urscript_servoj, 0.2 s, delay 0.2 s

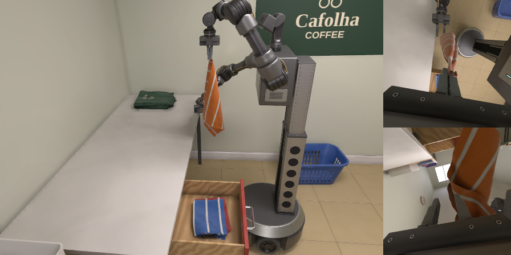R joints 60 32 -105 82 13 47 60, 484 -19 977, -14 99 3, -99 -14 0, 34. L joints 150 6 -110 96 -70 58 -91, 419 54 1372, 0 -1 -100, -100 0 0, 2. Torso joints 825. Base. Camera 265 1600 1723, 16 -87 -46, -99 -16 -4
servoj([1.0437, 0.5632, -1.8330, 1.4396, 0.2230, 0.8278, 1.0487]) # right
rq_move(176) # right
servoj([2.6215, 0.1073, -1.9230, 1.6730, -1.2296, 1.0152, -1.5854]) # left
rq_move(250) # left
set_torso([0.825])
set_base([0.000, 0.000, 0.0000])

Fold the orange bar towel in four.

servoj([1.0355, 0.5532, -1.8256, 1.4370, 0.2259, 0.8234, 1.0490]) # right
servoj([2.6214, 0.1082, -1.9231, 1.6733, -1.2292, 1.0154, -1.5868]) # left
rq_move(255) # left
set_base([0.000, 0.000, 0.0001])
